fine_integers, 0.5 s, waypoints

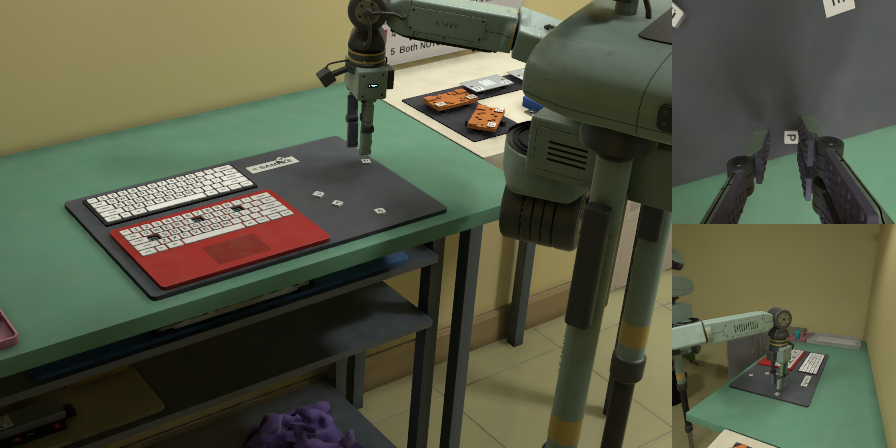R 648 -201 56, 0 0 -100, 75 -67 0, 24. Base. Camera -258 1358 877, 46 -75 -48, -84 -54 3
64813,-20052,5597,28676,12821,75,2400,0,0,0

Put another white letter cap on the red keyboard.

64503,-21453,3862,28651,12771,23,2310,-9,8,-3
